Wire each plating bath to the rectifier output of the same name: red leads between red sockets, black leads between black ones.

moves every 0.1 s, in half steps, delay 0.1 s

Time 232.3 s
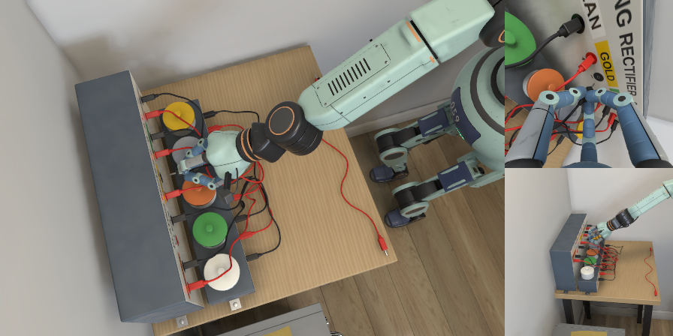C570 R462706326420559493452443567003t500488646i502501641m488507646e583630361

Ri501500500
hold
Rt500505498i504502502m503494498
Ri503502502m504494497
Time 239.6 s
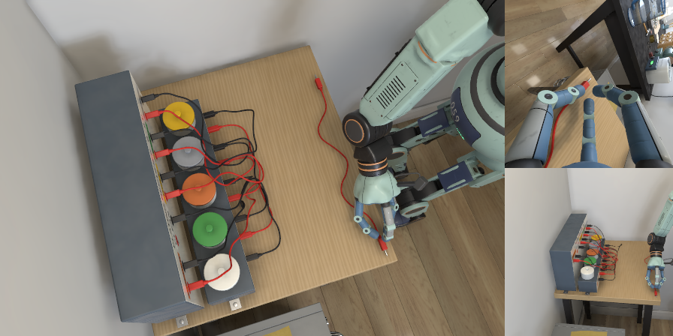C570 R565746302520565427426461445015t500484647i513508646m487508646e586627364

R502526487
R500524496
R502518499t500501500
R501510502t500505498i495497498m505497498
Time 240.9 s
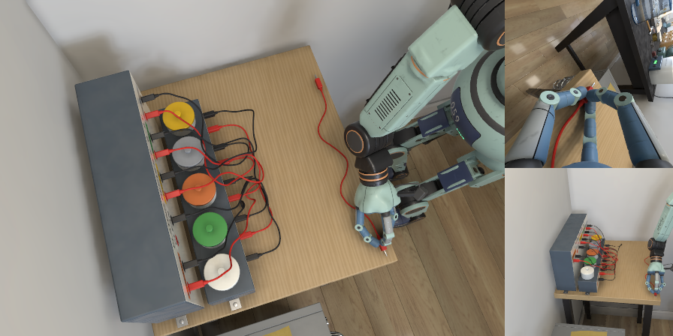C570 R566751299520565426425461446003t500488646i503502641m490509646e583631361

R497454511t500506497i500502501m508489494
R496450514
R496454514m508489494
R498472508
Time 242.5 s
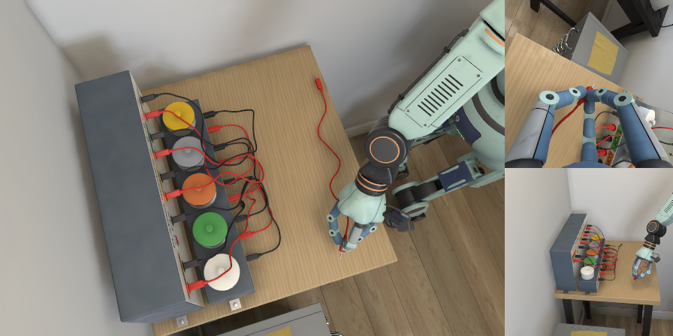C570 R539729294476581446407464487004t500487646i503502641m489507646e602615363

R445500481498558508500m512487490
R459506485497546506500m512487491
R471506486494532506500i497498498
R477506488494526506500t500510496i499500500m510488493e493512481
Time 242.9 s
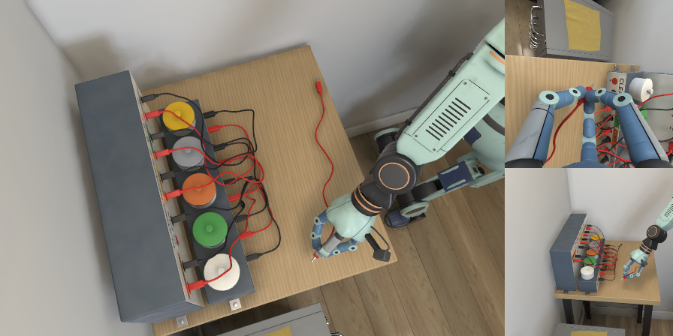C570 R528729290454579458411460522003t500487646i502501641m489507646e602617358

R480506493494526506500t500508496i502501501m508490494
R469506486491532508500i501501501
R464528486484544509500m509489493
R460526484477550513500
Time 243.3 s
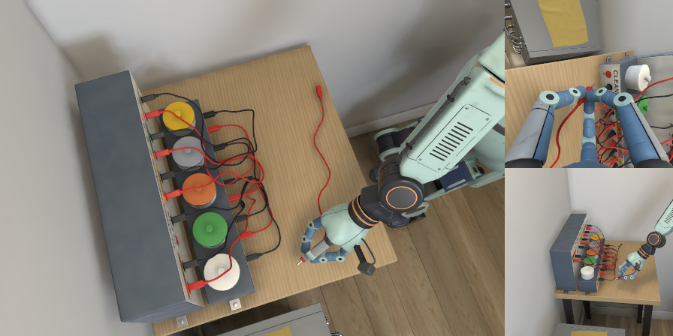C570 R522731288442574465420458544004t500487646i503502641m489507646e600620353

R458530483475548517500t500510495i498499499m510488492
R455532482480538514500t500511494i496497497m511487491
R456536484489524509500t500512494i495497497m512487491
R459538489
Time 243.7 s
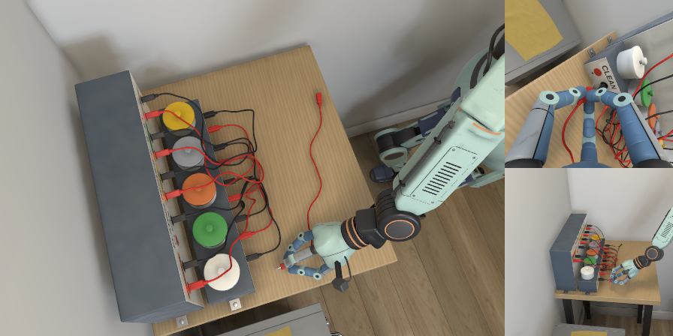C570 R512737285426563475443461572003t500487646i502502641m489507646e595630343

R462536490500504500500i497498498
R472526491t500510495i499500500m510488492
R488512495t500508496i502501501m508489494
hold
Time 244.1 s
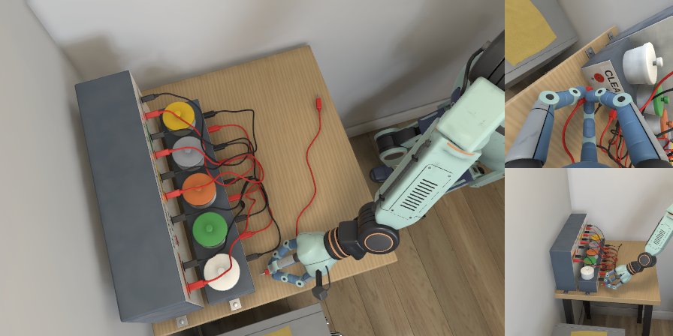C570 R505744283425562477445461574003t500487646i502501641m489507646e590638339

hold
R500500500
Rt500505497i503501501m505493496
hold
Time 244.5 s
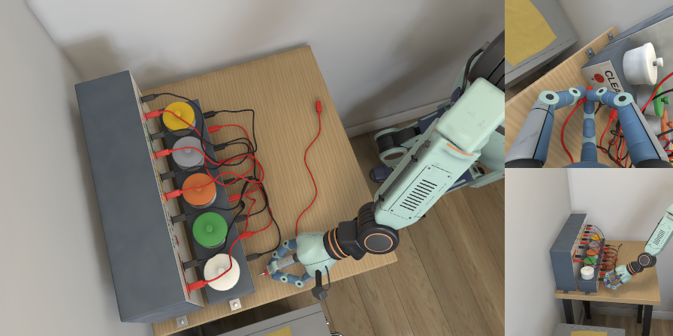C570 R505744283425562477445461574004t500487646i504502642m489507646e589639338

Ri502501501
Rt500506498
R496500500501502497500
R486498496503504494500
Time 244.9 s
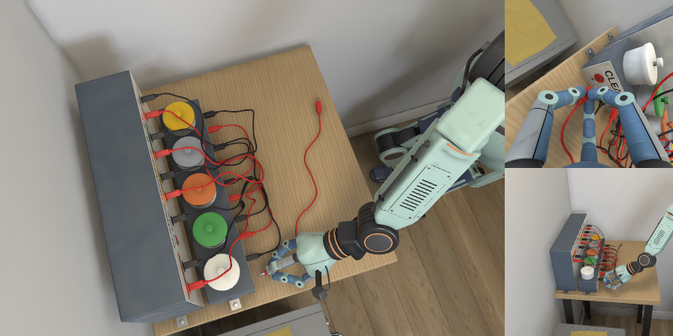C570 R505744283425562477445461574006t500486646i506503643m489507646e589639338

R483498494502504492500
R484498493501504495500
R485500495501502497500
R486500496
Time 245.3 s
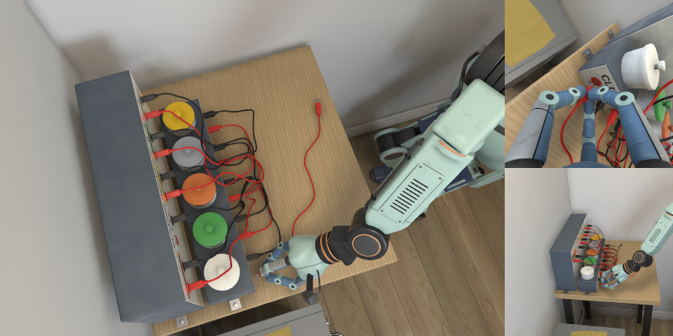C570 R501743281428566481446463575006t500487646i506503643m489507646e588640338

R489500497
hold
Rt500506497i499500500m506493496
Rt500508496i497499499m507492495
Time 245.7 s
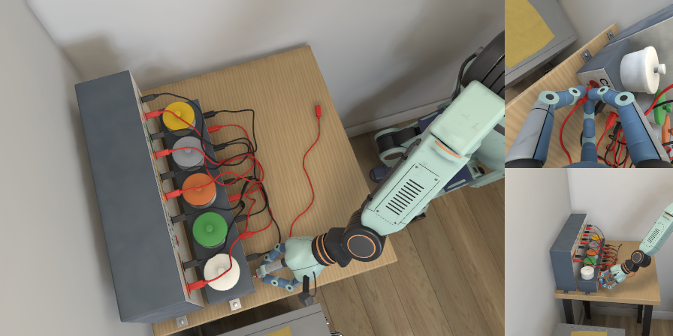C570 R500744281428566480446463575006t500487646i506503643m489507646e588641338

Rt500509496i496498498m508491495
Rt500510495i495497497m510489493
Ri495497497m511488492
Rt499511494i494497496m512487491
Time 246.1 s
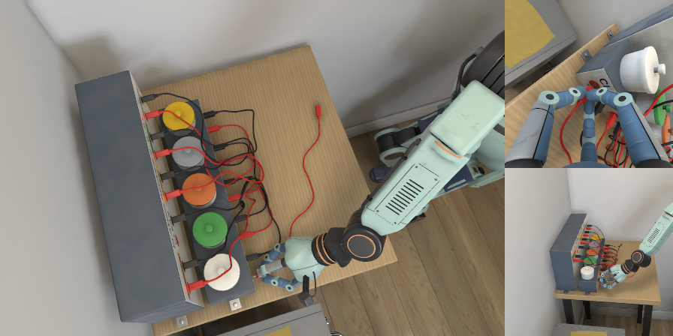C570 R500743281428566480446463575004t500487646i503502642m489507646e588641338

hold
R495500499t499517491i489494492m519484486
R489502497500498500500t499518490i488493491m521483484
R485504497
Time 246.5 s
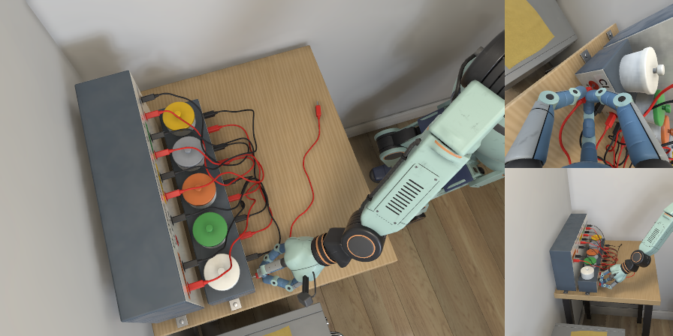C570 R500743281428566480445463575003t500487646i502501641m489506645e588641338

R486504499500498500500t499518489i490494492
R487504498t499519489i491495493
R486504496t499519489i491495494m521484483
R484506496t499519489i492495495
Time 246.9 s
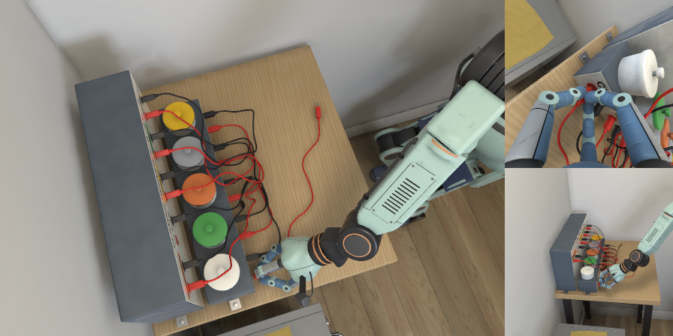C570 R498743280428566479444463574002t500487646i501501639m488506645e587642338

R482506497t499519489m522484483
R486506496
hold
hold
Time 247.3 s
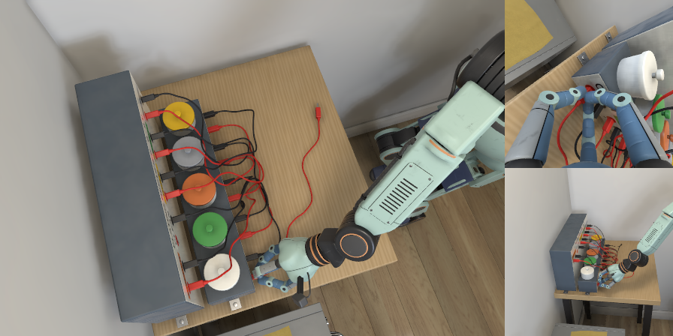C570 R497743280428566479444463574002t500487646i501500639m488506645e586643338

R493506500t500510495i496498498m512491493
R500504500t500501500i499500500m501500500
R515498505t500498500i502501500m498501500
R534488511500502500500t500497500i503501500m497501500
R559468519500510500500
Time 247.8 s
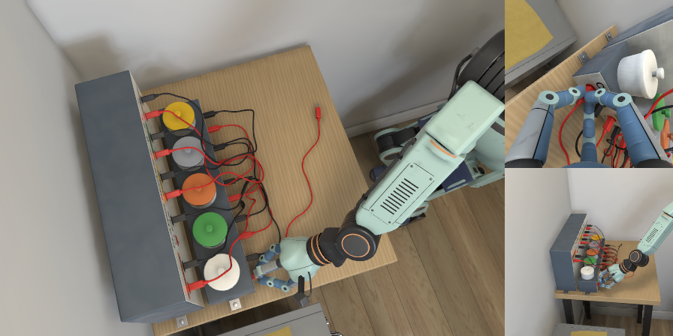C570 R498743281428566479445463574004t500486646i501501639m488508646e587641338

R574452529500520500500i504502502m499500500
R565450548500534500500t500499500i507504504m499501500
R546454568500546500500t500498500i509506505
R524462578500552500500i509505505m499501501
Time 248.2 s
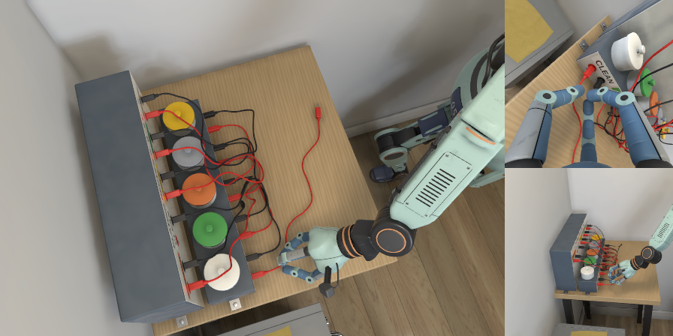C570 R512735288425566489456463582010t500484646i506503641m485508646e596631341

R510468582503554501500i506504504m499501501
R503474586503556501500i504502502
R503478586502556499500
R506482587500556500500
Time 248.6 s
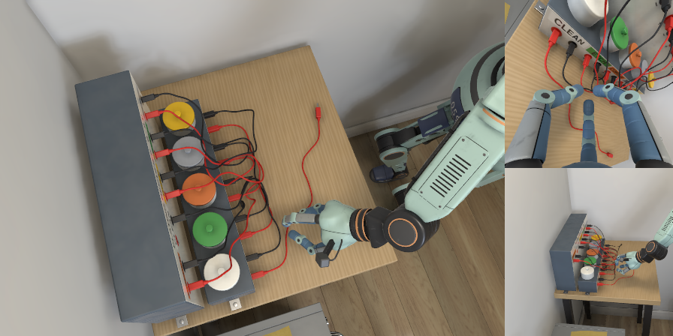C570 R515727306427565518490463592019t500482646i514508646m484509647e599626343

R511488584501556502500m501500499
R516496583503556501500t500504498i494497497m507496496
R518502584502554499500t500502500i498499500m502499500
R523508584502554499500t500506497i492496496m508496496
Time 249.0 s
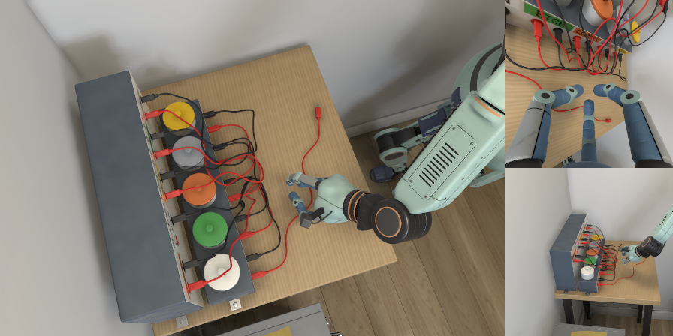C570 R518725325440565546527463589017t500483646i514508646m486508646e598626345

R527516583502556499500t500512494i485492491m515492491
R532522583503556501500t500498501i502501501m498501501
R532526583503554501500t500501501i498499500m502499500
R535528584500554500500t500495503i503502503m496502503
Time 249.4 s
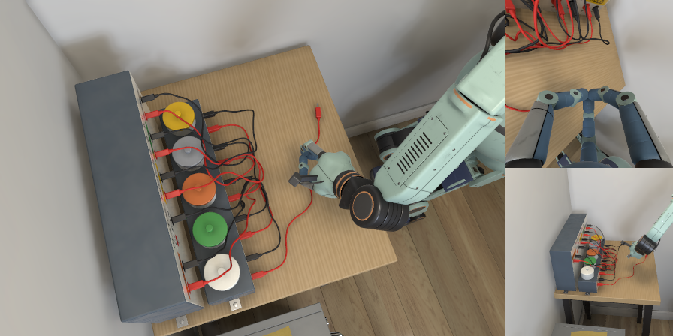C570 R524728344463565566560463571000t500490643i507503642m493503642e593629347

R534528582500552500500t500499501i500500501m500500501
R531530577502548499500t500496502i506504503m494503503
R526536566502542499500i505503502
R515544542500524500500
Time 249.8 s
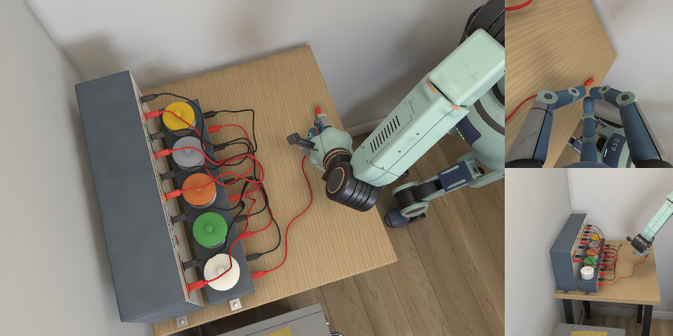C570 R532734362490565576582463543008t500486646i509505645m490505645e587632351

R507548524500510500500
R501530509
hold
hold
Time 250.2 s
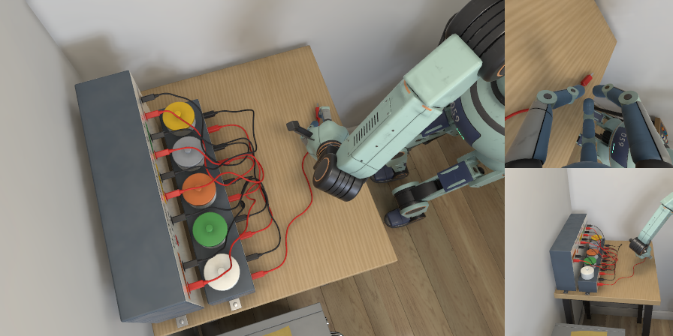C570 R534743368499565576587463532015t500484646i513508646m487507646e582637351

hold
hold
R501508518
R502516536
R502518543
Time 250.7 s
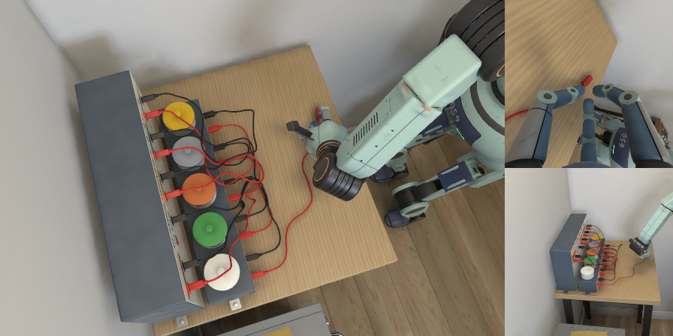C570 R534743370499565576587463533015t500484646i513508646m487507646e582637352

R500518539
R499522526
R500526512
R500526504
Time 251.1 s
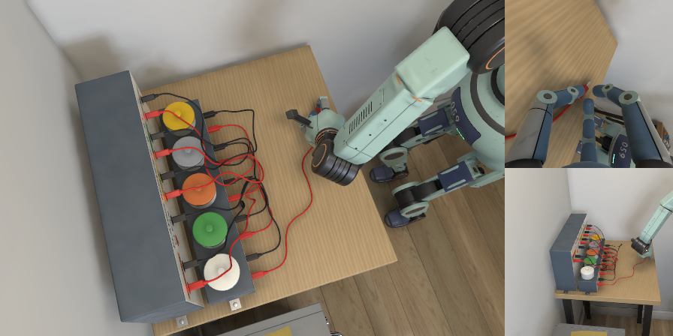C570 R534748378499565576587463533015t500484646i513508646m487507646e580638355

R501520502
hold
Rt500499501
R502506499t500501500i497498499m503498499
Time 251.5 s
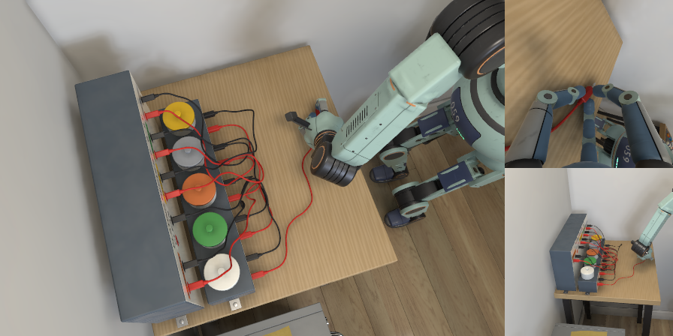C570 R534751378499565576587463533014t500485646i513508646m487508646e578640354

Rt500506497i491495495m509494495
R503506501t500510495i486492491m514490491
Ri487493492m514490491
R501504502i493496496m513489492
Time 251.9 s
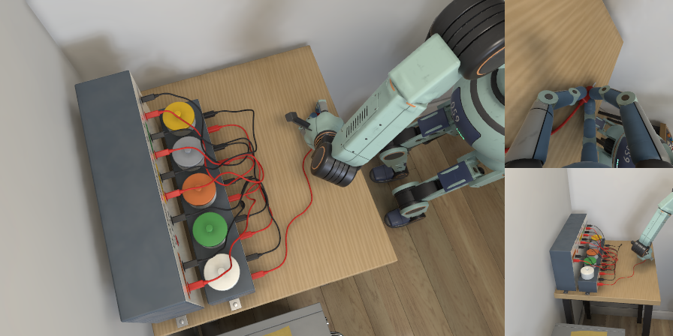C570 R534752378499565576587463533005t500488644i506503642m490509645e578640354

R500506500
Rm512488491
hold
R500500500
R500490500
R501474497
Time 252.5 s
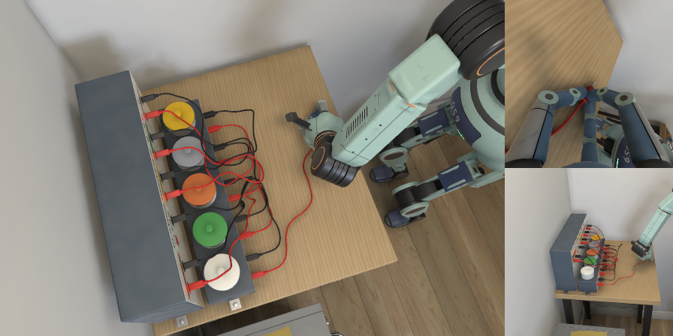C570 R534752378499565576587463533004t500488645i504502641m490508645e578640354

R500458493t500505498i501501502m507490495
R500450488
R501450486t500506497
R500462488502500499500i500501500
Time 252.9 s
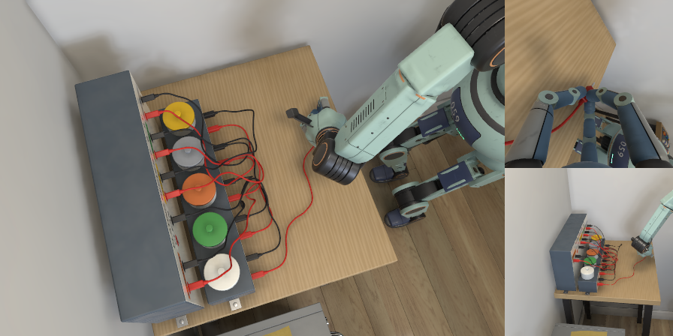C570 R534744377499565576587463533004t500487645i504502642m489507646e582635355

R499482494
Ri499500499m507490495
hold
Rt500505498i501500500m505492496
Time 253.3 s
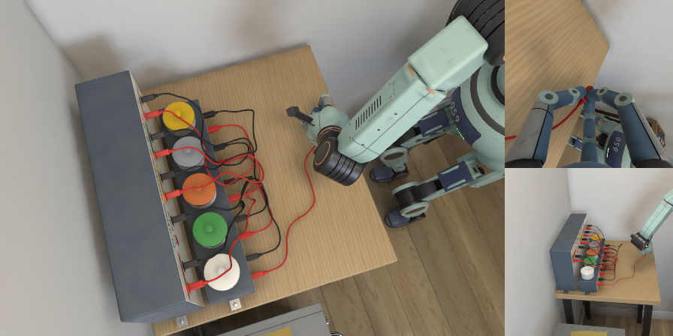C570 R534739375499564577587462533005t500487645i504503642m489507646e584633356

Rt500504498i503501501m503493497
R494490490500492500500
R482472469500478500500
R468452449500464500500
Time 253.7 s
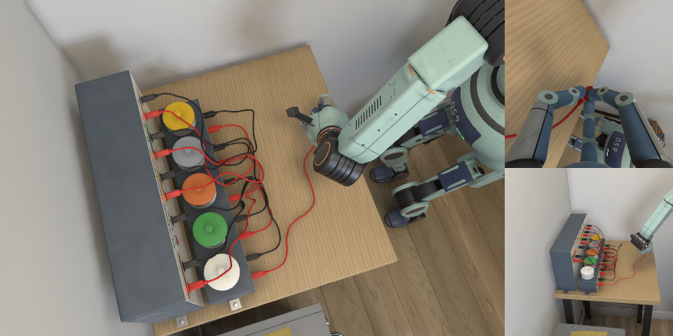C570 R534738374498564577586462535007t500486646i506504643m488507646e584632355

R459438433500452500500
R455432427500448500500
R452430424500446500500
R450434425500446500500t500505498i499499500m505493497
